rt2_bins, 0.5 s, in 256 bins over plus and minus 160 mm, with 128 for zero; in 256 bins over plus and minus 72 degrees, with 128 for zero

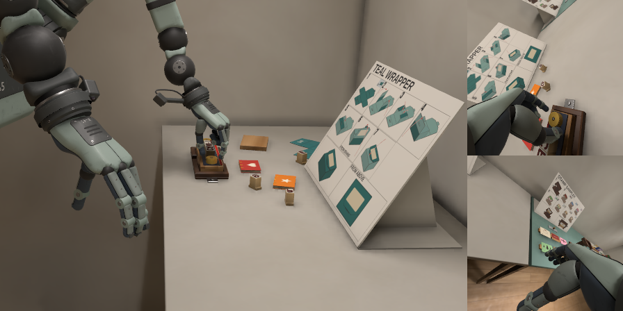R 483 -380 175, 0 0 -100, 94 -34 0, 81, tips 13 -10 103, 18 89 104, 3 90 105, -11 90 102. L 467 246 54, 0 0 -100, -96 28 0, 22, tips 12 -15 105, 12 -63 105, 6 -37 62, -8 -34 56. Base. Camera 738 -972 461, -17 93 -31, 98 19 4

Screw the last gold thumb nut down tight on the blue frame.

0 128 128 128 128 128 128 0 128 128 128 128 128 128 128 128 128 128 128 128 128 128 136 128 128 178 184 128 128 128 128 128 128 128 128 128 128 128 128 128 128 128
